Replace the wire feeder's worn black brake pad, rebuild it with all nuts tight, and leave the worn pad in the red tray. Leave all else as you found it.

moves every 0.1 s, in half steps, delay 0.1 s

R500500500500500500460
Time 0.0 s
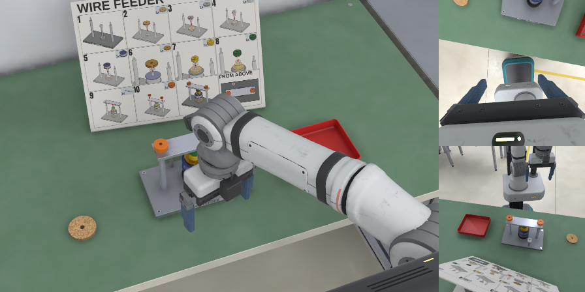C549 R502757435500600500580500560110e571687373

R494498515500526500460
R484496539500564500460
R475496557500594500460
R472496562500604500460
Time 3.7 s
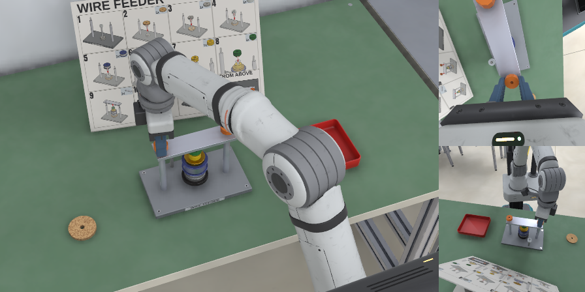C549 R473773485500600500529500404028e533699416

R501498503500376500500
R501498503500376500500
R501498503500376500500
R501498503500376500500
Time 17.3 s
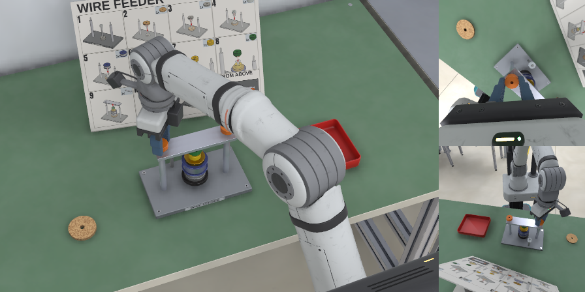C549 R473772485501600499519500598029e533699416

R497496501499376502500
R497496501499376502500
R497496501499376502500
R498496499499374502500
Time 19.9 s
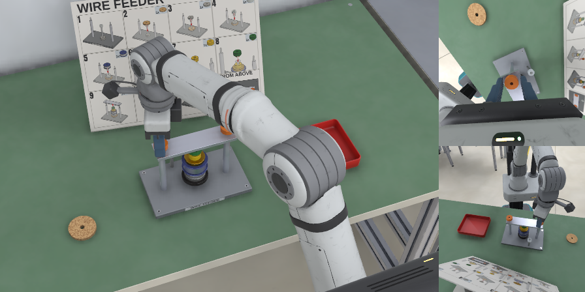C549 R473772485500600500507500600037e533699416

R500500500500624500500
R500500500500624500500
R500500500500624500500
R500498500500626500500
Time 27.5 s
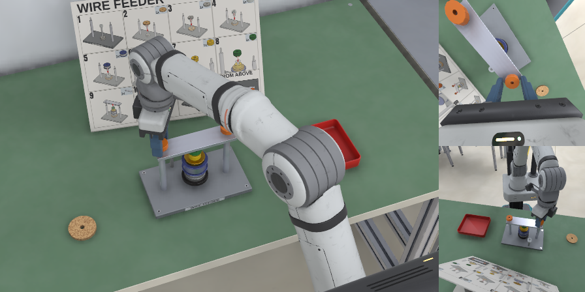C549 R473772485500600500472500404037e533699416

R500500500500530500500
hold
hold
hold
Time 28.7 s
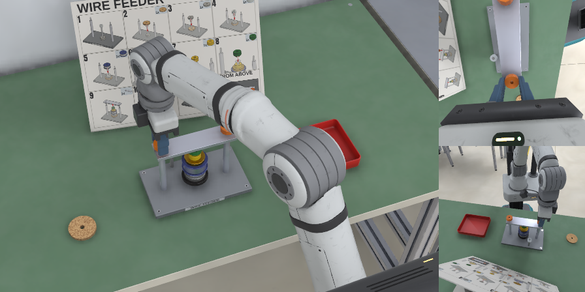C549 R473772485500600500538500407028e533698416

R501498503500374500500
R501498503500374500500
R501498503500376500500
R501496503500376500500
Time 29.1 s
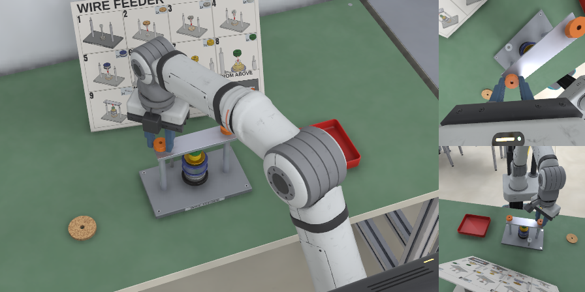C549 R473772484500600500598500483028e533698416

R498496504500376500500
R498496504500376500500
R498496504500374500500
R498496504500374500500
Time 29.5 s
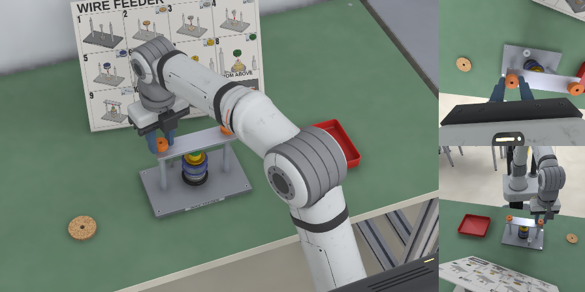C549 R473772485500600499576500566028e533698416

R496496503500376500500
R496496503500376500500
R497496501500376500500
R497498501502376501500
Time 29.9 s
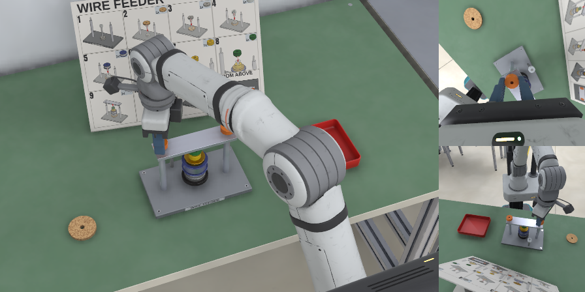C549 R473772485501600499507501600028e533699416

R497498501501374503500
R498498499499374502500
R498498499500376500500
R498498499500376500500
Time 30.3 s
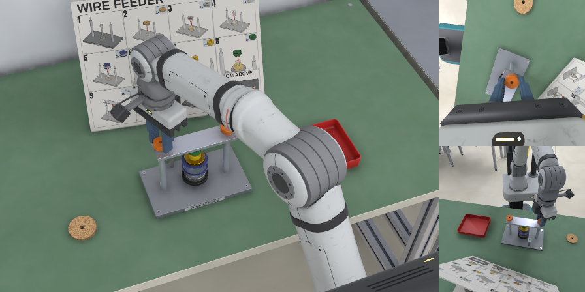C549 R473771485500600500426500568028e533698416

R498498499500376500500
R498498499500376500500
R500498500500384500500
R500498500499424502500
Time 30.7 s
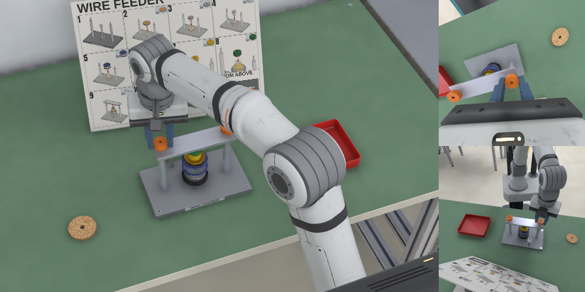C549 R473771485501600500403501475028e533698416

R500500500
R500500500500496500500
hold
R501496498500504500500
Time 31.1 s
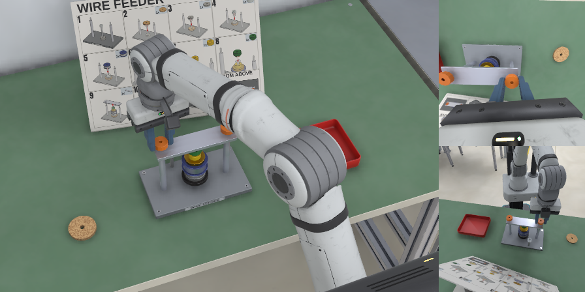C549 R473771485500600500411500454028e533698416

R501476498500522500500
R497458496500544500500
R479464484500564500500
R456490472500578500500
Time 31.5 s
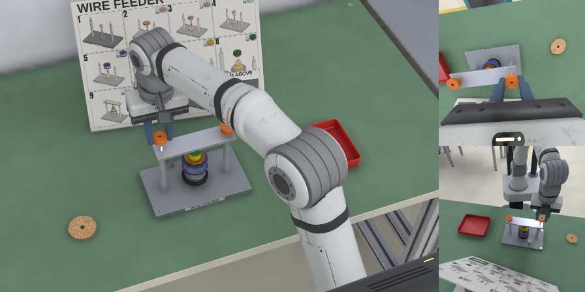C549 R472766484500600500404500474028e534698415

R440530464500592500500
R439566461500604500500
R450590467500610500500
R459600474500612500500
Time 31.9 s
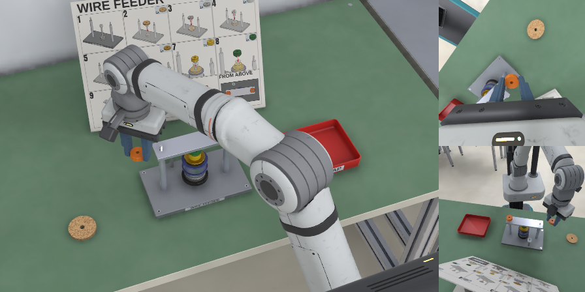C549 R461774477501600500409500540028e529700414

R471606482499612502500
R479608489499612502500
R488604493500608500500
R493594496500596500500
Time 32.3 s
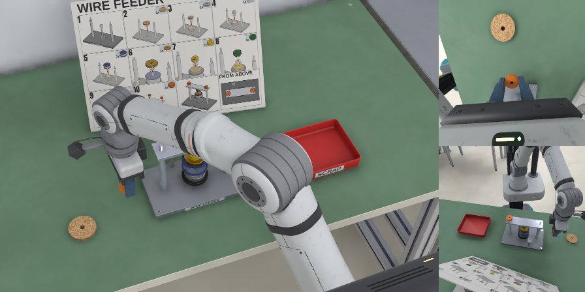C549 R455796474500600499465501594028e522704417

R497570496502570501500
R501542498502544501500
R501518498500520500500
hold
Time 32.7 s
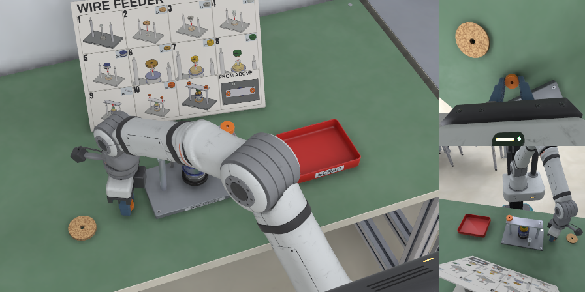C549 R455809473500600500510500600028e518707420

hold
R500500500
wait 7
R500500500500500500512
hold
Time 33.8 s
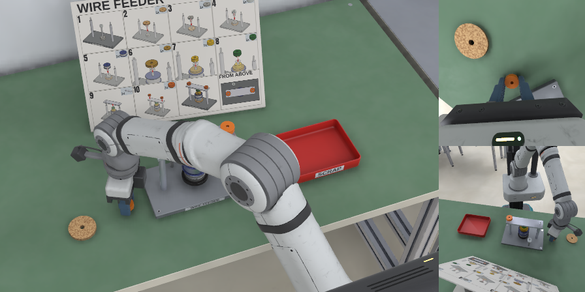C549 R455809473500600500510500599028e518708420

hold
hold
hold
hold
R500466500500540500504
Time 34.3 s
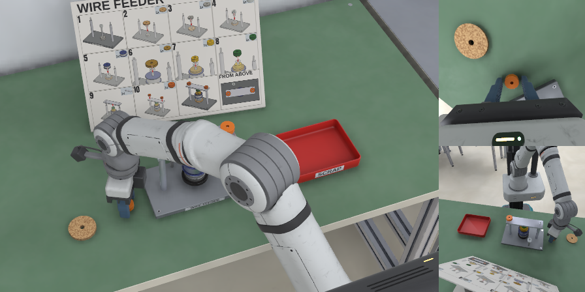C549 R455809473500600500510500599040e518708420

R502430501500580500500
R503404499502604501500
R503398499500612500500
R502394501500618500500
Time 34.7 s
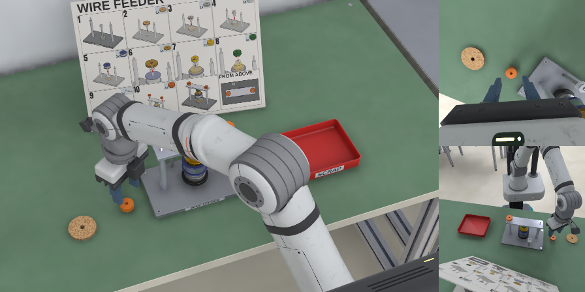C549 R455794473500600500562500578044e521704417

R509394505500620500500
R530404511500618500500
R551414523500618500500
R571430533500618500500
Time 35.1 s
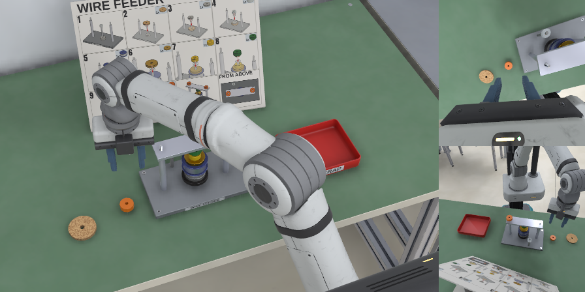C549 R459774475500600500600500505044e526700414

R580444538500620500500
R587460541500620500500
R592470544500618500500
R596482546500618500500
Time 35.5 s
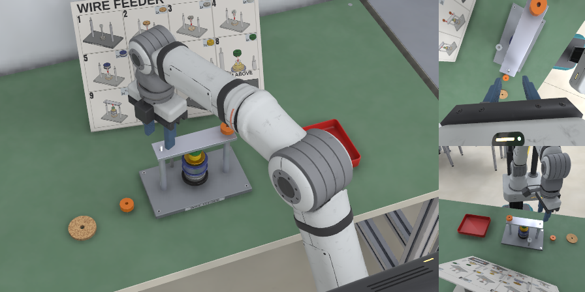C549 R475763483500600500569500427044e535697413

R597490544500618500500
R597500544501618498500
R594510545501618498500
R581532539500614500500
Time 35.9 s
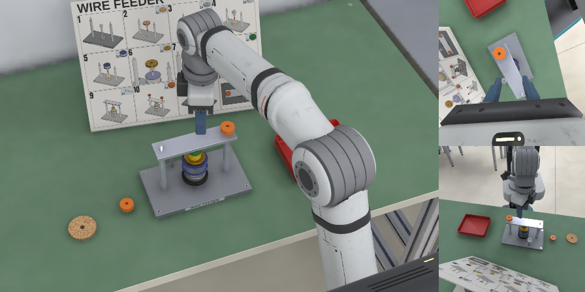C549 R495761492500600500491500400044e543695413

R563548531500608500500
R536554517501586498500
R512546507501560498500
R500526500500532500500
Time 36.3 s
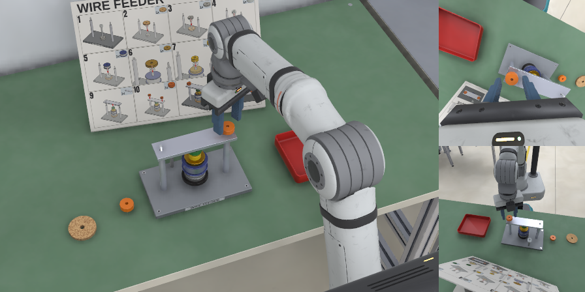C549 R506770498500600500433500426044e547695416

hold
R500502500
hold
R501500498501492498474
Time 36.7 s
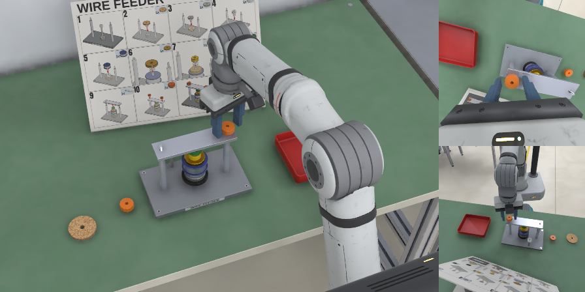C549 R506773498500600500423500436044e546695417

R500498500500450500500
R500498500500404500500
R500500500500380500500
R501500498500376500500
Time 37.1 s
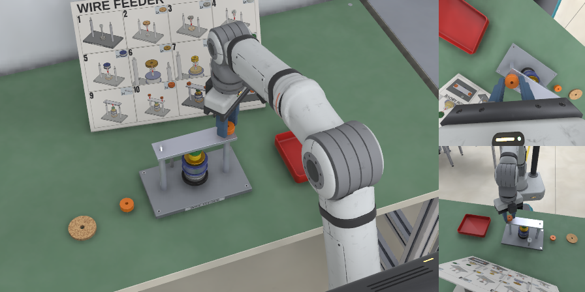C549 R506773498500600500458500409029e546695416

R500500500500376500500
R500498500500374500500
R500498500500374500500
R500498500500376500500
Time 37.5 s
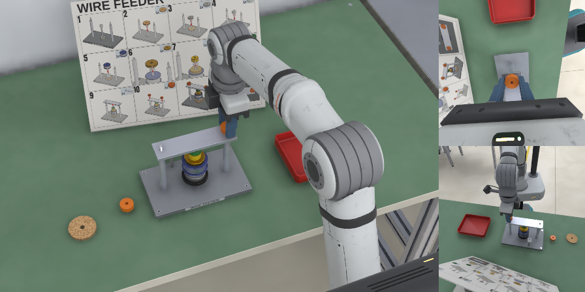C549 R506773498500600500545500411029e547695416

R500498500500376500500
R500498500500376500500
R500498500500374500500
R500498500498374499500
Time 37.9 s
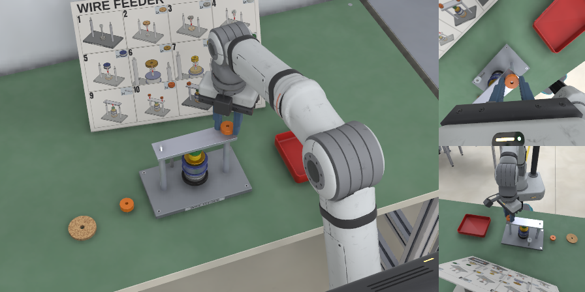C549 R506773498500600500595500468029e547695416

R500498500498376499500
R500498500500376500500
R499496502500376500500
R499496502500376500500
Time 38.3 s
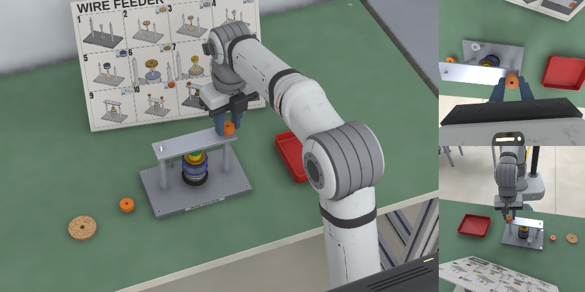C549 R506773498500600500584500554029e547695416

R499496502500374500500
R500496500500374500500
R500496500500376500500
R498496499500376500500
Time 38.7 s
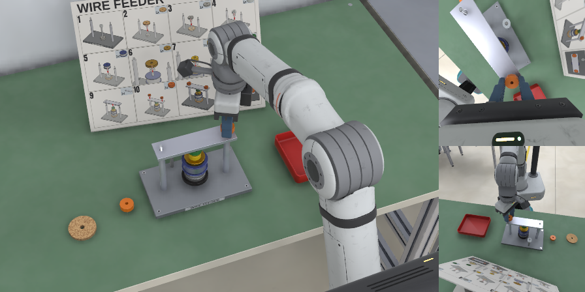C549 R507773498500600500499500600029e547695416

R498496499500376500500
R498496499500374500500
R498496499500374500500
R498494499500376500500
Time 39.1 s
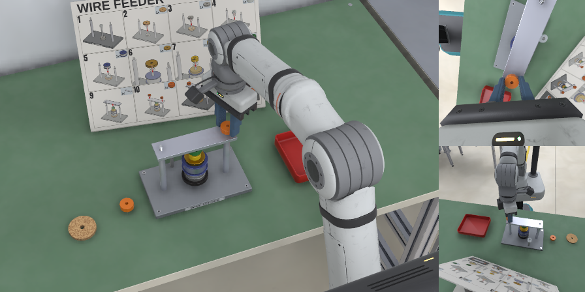C549 R507773498500600500421500562029e547695416

R498494499498376499500
R500494500498384499500
R501494498500424500500
R501494498500470500500
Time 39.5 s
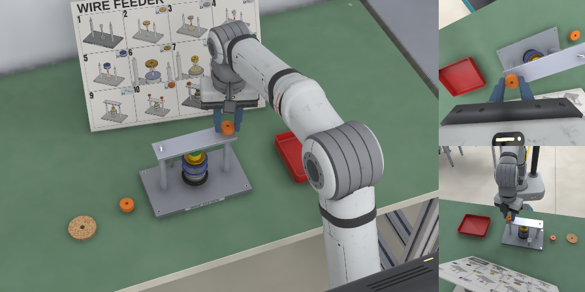C549 R506773498500600500401500483029e547695416

hold
hold
R501498498500550500510
R501500498500600500508
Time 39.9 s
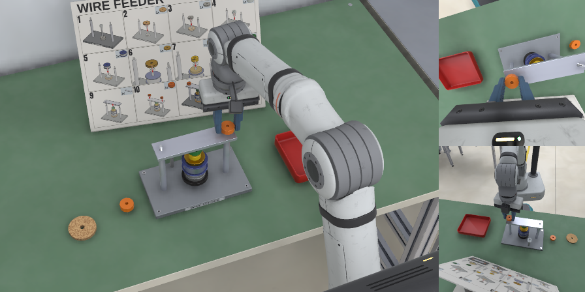C549 R506773498500600500403500478029e547695416

R501500498500622500500
R500500500500624500500
R500502500500624500500
R500502500500626500500
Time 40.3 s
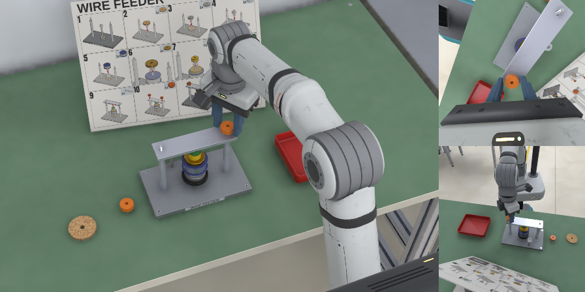C549 R506773498500600500422500562037e547695416

R500500500500626500500
R500498500500624500500
R500500500500624500500
R501500498500624500500
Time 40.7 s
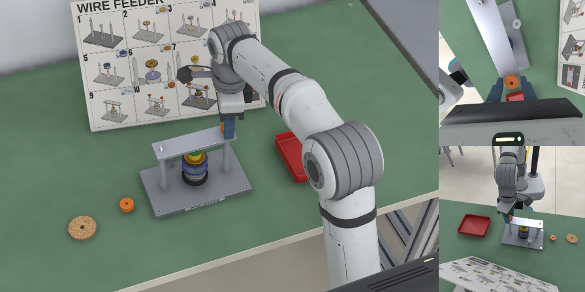C549 R506773498500600500488500599037e547695416

R501500498500624500500
R500500500500624500500
R500500500500624500500
R500500500500624500500
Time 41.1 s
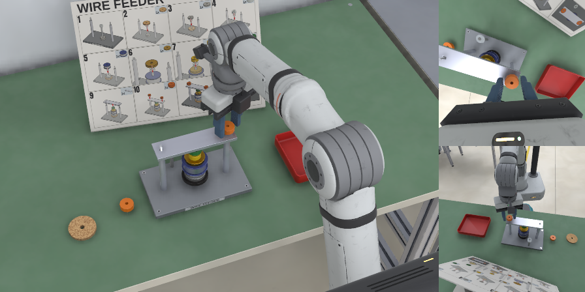C549 R506773498500600500577500563037e547695416

R500498500500626500500
R500498500500626500500
R500500500500624500500
R500500500500624500500
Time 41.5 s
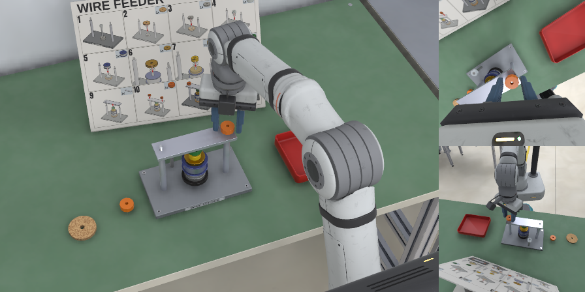C549 R506773498500600500598500479037e547695416

R500500500500624500500
R500500500500624500500
R500500500502624501500
R500500500502626501500
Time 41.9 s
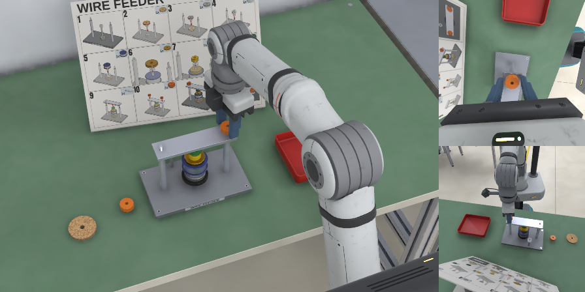C549 R506773498500600499555499416037e546695417

R501498498500626500500
R500498500500624500500
R500500500500624500500
R500500500500616500500
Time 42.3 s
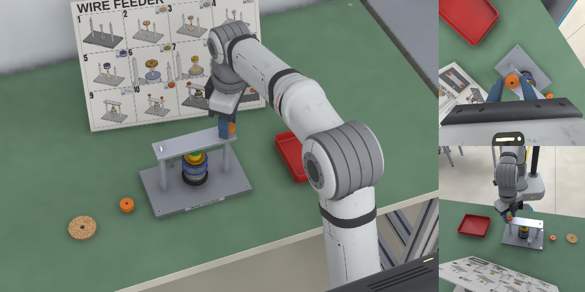C549 R506773498500600500469500405037e547695416

R500500500500574500500
R500500500500530500500
hold
hold
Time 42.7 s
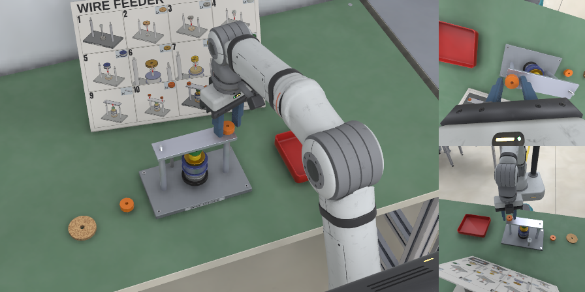C549 R506773498500600500423500436037e547695417

R500498500500450500481
R500498500500400500500
R500498500500376500500
R500500500500376500500
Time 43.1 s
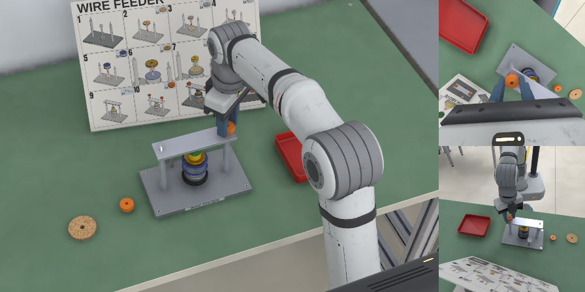C549 R506773498500600500448500414030e546695416

R500498500500376500500
R500498500500374500500
R500498500500374500500
R500498500500376500500
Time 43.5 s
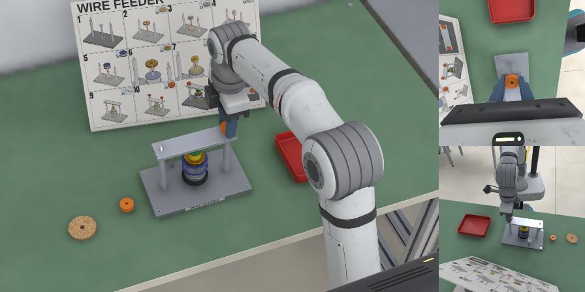C549 R506773498500600500545500411029e546695416

R500498500500376500500
R500498500500374500500
R500498500500374500500
R500498500500376500500
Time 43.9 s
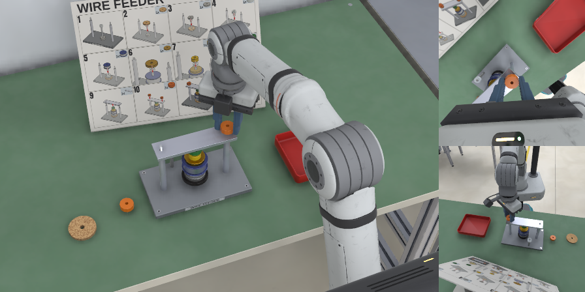C549 R506773498500600500595500468029e547695416

R500498500500376500500
R500496500498376499500
R500496500498376499500
R500496500500376500500
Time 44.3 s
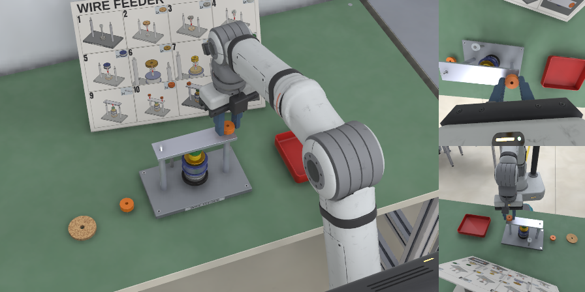C549 R506773498500600500584500554029e547695416

R500496500500374500500
R500496500500374500500
R500496500500376500500
R498496499500376500500
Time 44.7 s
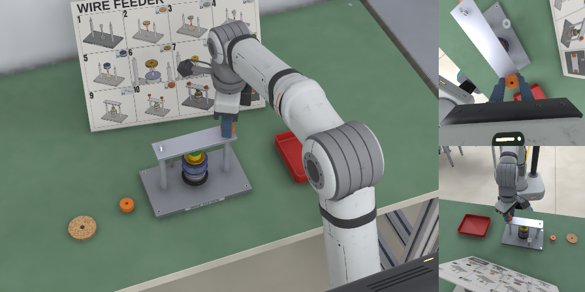C549 R507773498500600500499500600029e547695416

R498496499500376500500
R498496499500374500500
R498494499498374499500
R498494499498376499500
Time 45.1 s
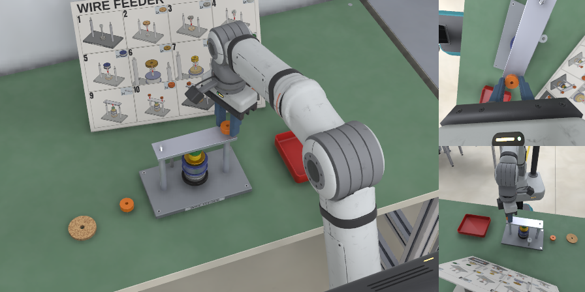C549 R506772498500600500421500562029e547695416

R498494499498376499500
R500494500500384500500
R501494498500424500500
R501494498500470500500
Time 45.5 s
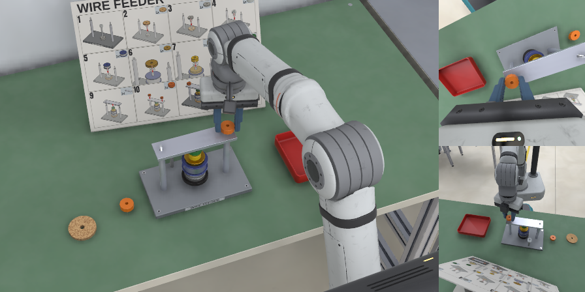C549 R506772498500600500401500483029e547695416

hold
hold
R501498498500550500510
R501500498500600500508
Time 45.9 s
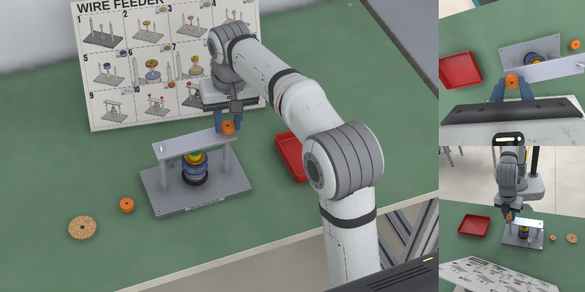C549 R506772498500600500402500480029e547695416

R501500498500622500500
R500500500500624500500
R500502500500624500500
R500502500500624500500
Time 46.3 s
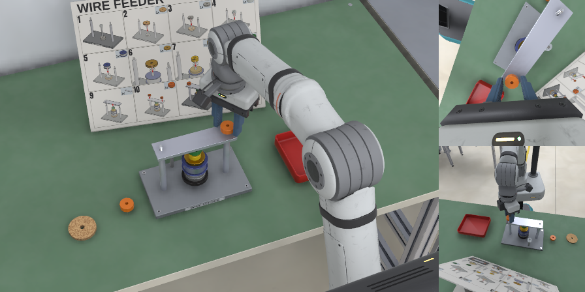C549 R506772498500600500415500553037e547695416

R500500500500624500500
R500498500500626500500
R500500500500626500500
R501500498500624500500
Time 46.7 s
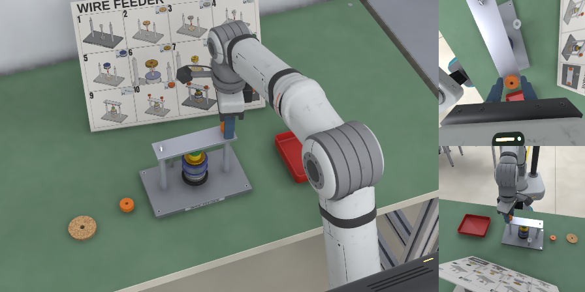C549 R506772498500600500500500600037e547695416

R500500500500624500500
R500500500500624500500
R500500500500624500500
R500500500500624500500
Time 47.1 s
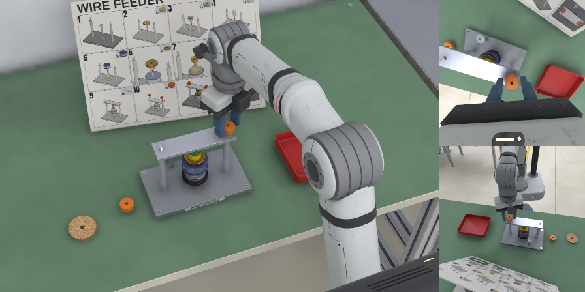C549 R506773498500600500577500563037e547695416

R500498500500626500500
R500500500500626500500
R500500500500624500500
R501500498500624500500
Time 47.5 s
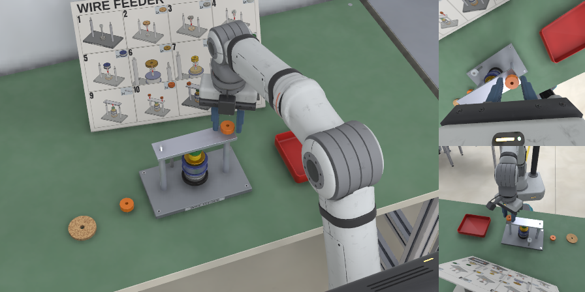C549 R506773498500600500598500479037e546695416

R500498500500624500500
R500498500503624499500
R500500500503624499500
R501500498500624500500
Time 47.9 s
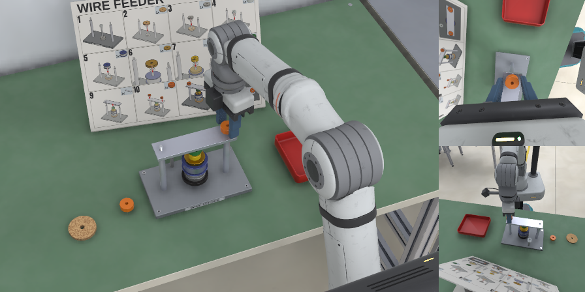C549 R506773498501600500545500411037e546695416

R500500500500626500500
R500500500500626500500
R498500499502624501500
R500498500502616501500
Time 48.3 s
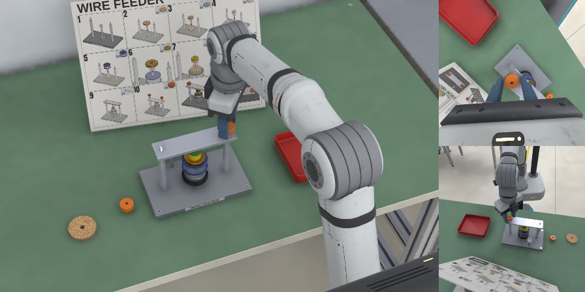C549 R506773498501600499458500409037e546695417

R500498500500574500500
R500500500500530500500
hold
hold
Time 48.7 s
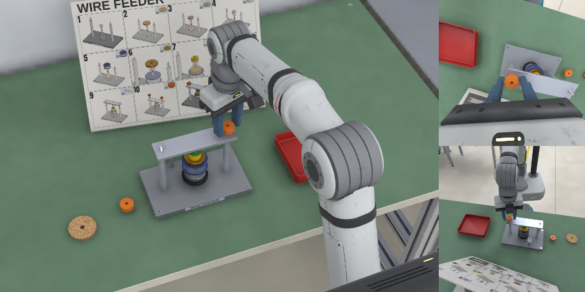C549 R506773498500600500423500436037e546695416

R500498500500450500481
R500498500500400500500
R500498500500376500500
R501500498500376500500
